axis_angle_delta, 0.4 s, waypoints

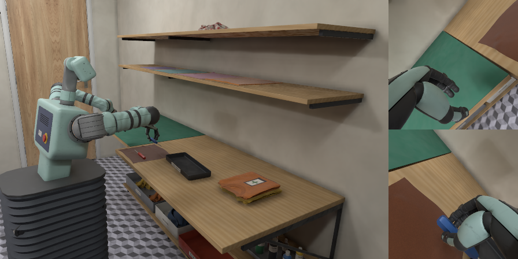R 573 77 886, 0 -1 -100, 99 -16 0, 13, tips 12 28 103, 17 53 105, 3 54 104. L 516 364 887, 0 0 -100, -99 13 0, 30, tips 12 -19 105, 18 -61 105, 4 -61 106. Base. Camera -349 -1397 1431, 63 73 -27, 77 -64 3

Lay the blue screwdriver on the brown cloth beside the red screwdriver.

right position: -3.9 8.1 -1.6; rotation: 0.98 0.18 -0.12 0.4; gripper: 0.0; thumb: 0.2 1.3 -0.4; index: 0.0 -1.0 -0.3; middle: 0.0 -0.5 -0.2
left position: 0.0 0.1 0.0; rotation: -0.12 -0.23 -0.96 1.6; thumb: 0.0 0.0 0.0; index: 0.0 0.0 0.0; middle: 0.0 0.0 0.0
base: 0.0 0.0 0.0
